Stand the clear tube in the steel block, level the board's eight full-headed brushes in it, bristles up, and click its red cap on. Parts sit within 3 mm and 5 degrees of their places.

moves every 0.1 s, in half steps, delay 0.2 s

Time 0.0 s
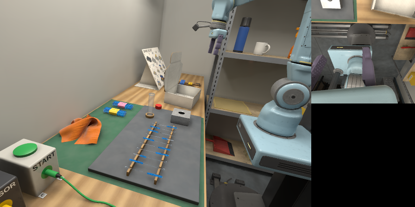C523 R566515449493600499503501600072e642442417

hold
R498500500
R492502499498498500500
R482506497496494501500
R470510495493490503500
R461512493491486505500
R449516491489482506500
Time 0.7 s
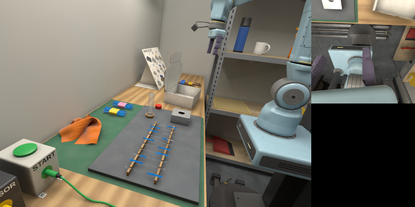C523 R563516449492600497500503600072e638442419

R439520488489480506500e442508517
R429526486488478508500e433512511
R422530481488474510500e428516508
R418532478490474511500e424522506
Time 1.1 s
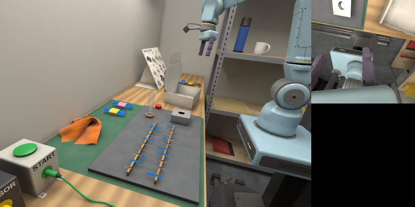C523 R551520447489599487486511598072e626444422

R413536475492472511500e419526499
R414538471496472512500e418528491
R416540470498472514500e422530481
R418540466500474514500e425534475
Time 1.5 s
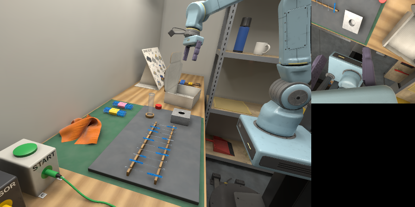C523 R532528441485596478465516592072e608450422

R421540465502474514500e428536470
R427538464504474513500e435536467
R437534465506476513500e445534465
R443532466506478513500e455532466
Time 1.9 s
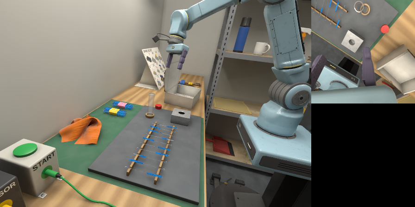C523 R515537434481595475446511583072e592457416

R453528468504482511500e462530469
R464520474505486509500e472524473
R473514479505488507500e479518478
R484510487503492505500e486510486
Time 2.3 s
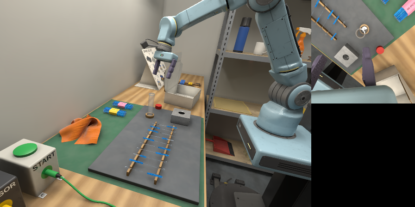C523 R504543427478594475434504575072e585463410

R493504495
hold
hold
R500518500500500500476
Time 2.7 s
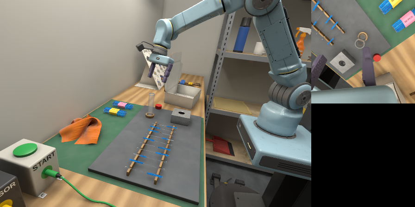C523 R500545424476594476429500571072e582465407

R500538502
R498558502500500498500
R498566502
R498570500
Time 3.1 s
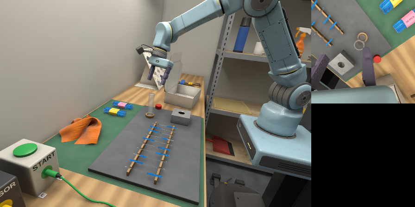C523 R500551424476594476429500571055e579468407

R500568502500500500494
R500556500
R500544500500500500491
R504524499
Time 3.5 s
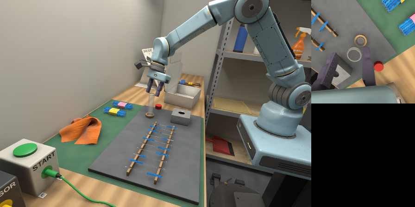C523 R500566425477594476429500571042e573473408

R505510495
hold
hold
R502500500498500500489
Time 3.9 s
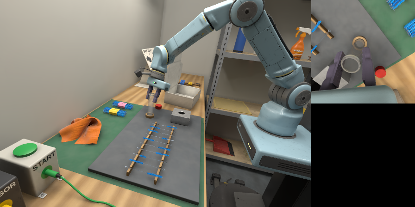C523 R500571424476594476429500570033e573474408

hold
hold
R500500500500500500494
R500498500
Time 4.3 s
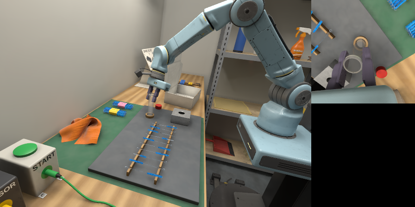C523 R500571424477594475429501570026e573474408

R500484500
R502468500
R510448500
R521436497
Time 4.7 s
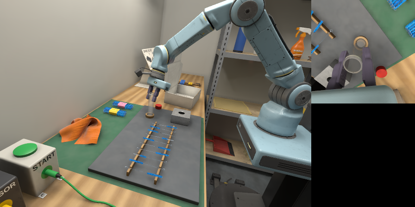C523 R500568424477594475429501570026e574472408

R545438495
R568452495
R584470494
R591490491
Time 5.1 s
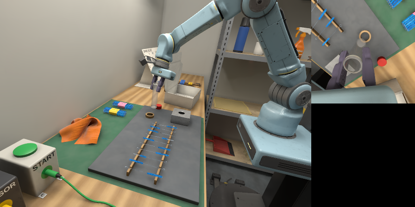C523 R508556423476594475429501570026e586462407

R591506491
R582516493
R566522495
R547522496
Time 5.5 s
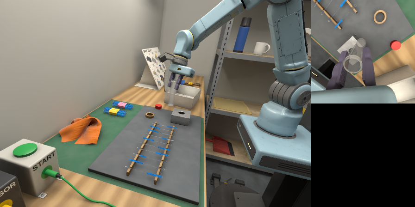C523 R527554422476594475429500570026e599454408

R525516498
R508506499
hold
hold
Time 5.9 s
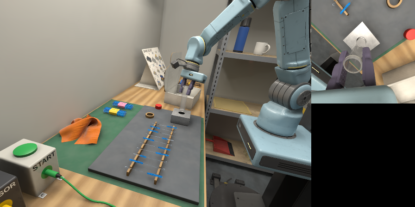C523 R536558421476594475429501570026e602452409

R500504500500500502500
R500508498499500504500
R500512498
R500514500
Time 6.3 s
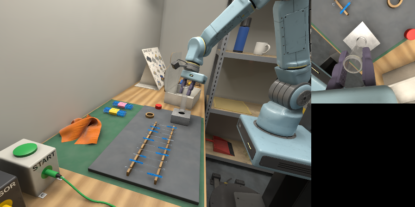C523 R536559421475594475429500570026e602452409

R498522500
R500528500
R500530500
R500526500
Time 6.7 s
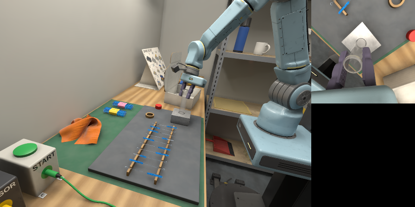C523 R536563421475594475429500570026e598454410

R500520500
R500514500500500500510
hold
hold
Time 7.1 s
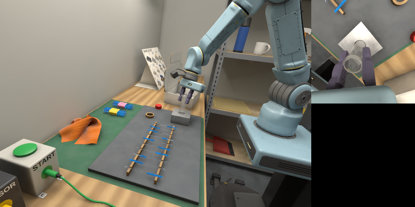C523 R536568421475594475429500570027e595456410

hold
hold
R497496504
R495488505
R497472504
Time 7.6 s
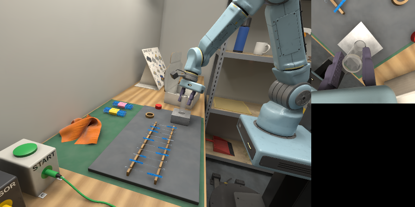C523 R536568421475594475429500570036e595456410

R500454500
R500442500
R500442500
R500454500
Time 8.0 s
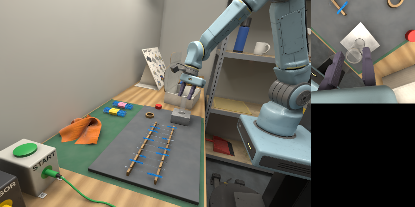C523 R535559421475594475429500570036e601453409

R500470500
R500484502
hold
hold
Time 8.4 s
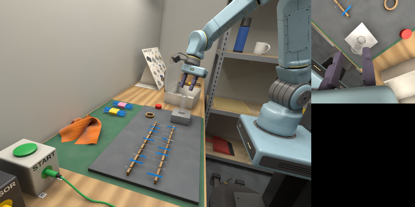C523 R535551421475594475429500570036e606450409

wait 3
B500504500
B500512500
B500521500
B500529500
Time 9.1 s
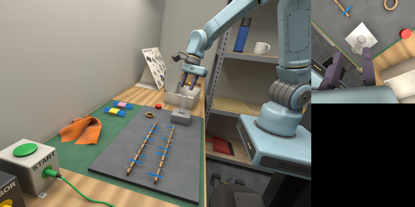C523 R535551421475594475429500570036e606450407

B501537500
B501544500
B500550500
B500555500
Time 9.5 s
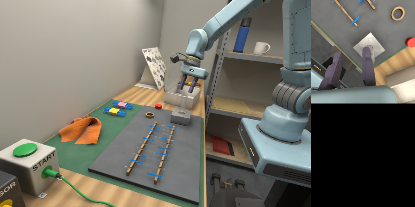C523 R531551407475594475429500570036e601450392

B501559499
B501563499
B500565500
B501567500
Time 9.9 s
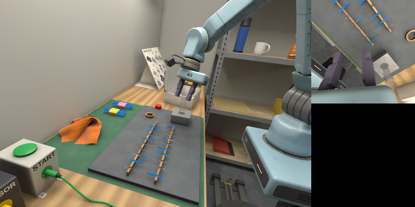C523 R524551383475594475429500570036e594450367

B501566500
B500566500
R501500496 B501564500
B501560499
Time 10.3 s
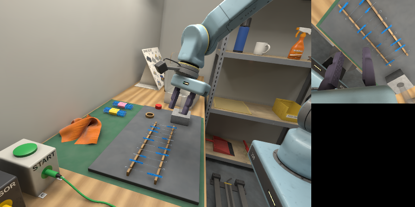C523 R517551354475594475429500571036e587450339

B500557499
B500551500
B500546500
B501539500
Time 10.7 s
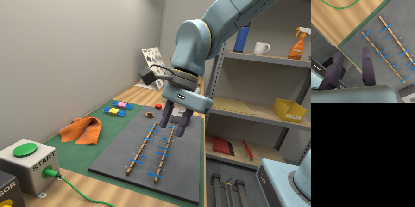C523 R510551329475594475429500571036e580450314

B501532500
B500524500
B500515500
B500506500
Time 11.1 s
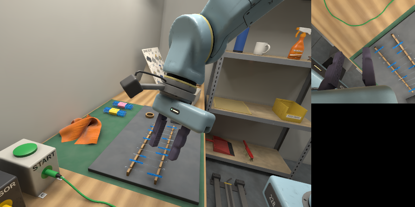C523 R505551313475594475429500571036e576450300

hold
hold
hold
hold
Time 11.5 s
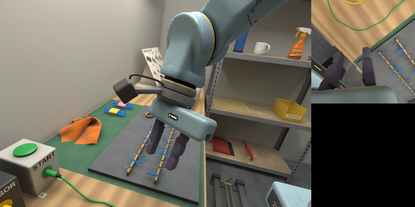C523 R505551311475594475429500571036e575450299

R500502500
R500512500e500512500
R500526500e500528500
R500540500e500538500
R500550500e494544501
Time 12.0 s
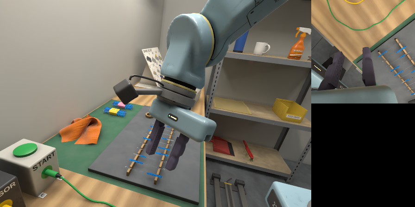C523 R505553311475594475429500571036e575453299

R500550500e496544499
R500544500e498542500
R500538500e500540500
R500540500e500540500
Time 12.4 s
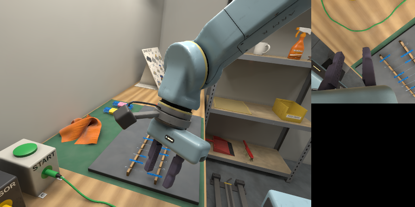C523 R505564311475594475429500571036e574463299

R500540500e500540500
R500538500e502540500
R500538500e502540500
R500536500e504540501
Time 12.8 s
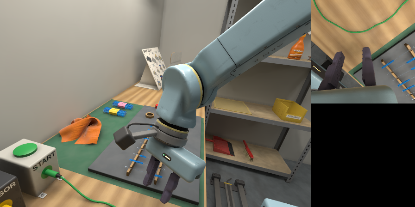C523 R505573311475594475429500571036e574471299

R500524500e508532499
hold
R500500500
hold
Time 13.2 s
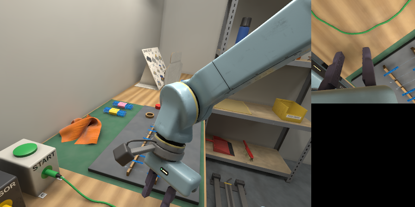C523 R505579311475594475429500571036e576478299

hold
hold
R502500502506488501478
R503500507512474502500
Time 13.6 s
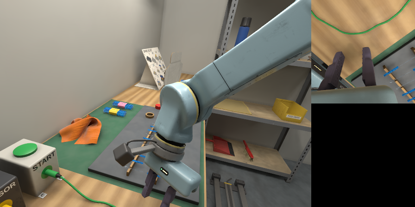C523 R505579311475594475429500571036e575478299

R503500509513468504500
R503500509513466504500
R505498509514466502500
R506498511516464503500
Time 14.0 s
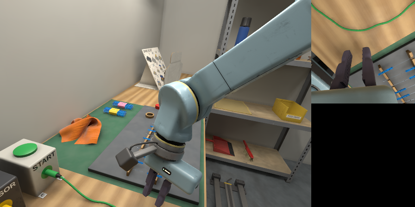C523 R505579312477595478417493556014e576478299

R506498511515464505500
R506498511515466505500
R506498513514466502500
R506496515514464502500
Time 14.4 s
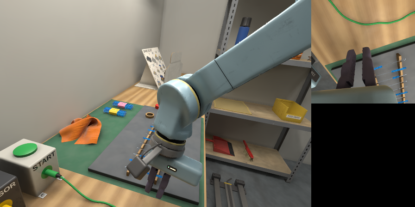C523 R506578315480596483406485530014e577477300

R506496515515466505500
R508498515515466505500
R508500515516466503500
R508500515516464503500
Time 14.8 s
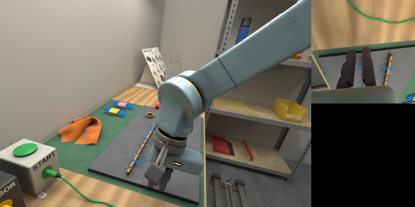C523 R508577318481598489402481502014e578476301

R508498515515464505500
R507498517513466504500
R510500516514466502500
R508502515516466503500
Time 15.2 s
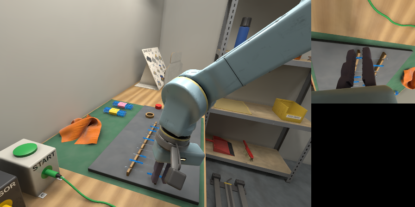C523 R509577321480598495406480473014e580476303

R508502515515466505500
R508500515515466505500
R508502513514466502500
R506504513514464502500
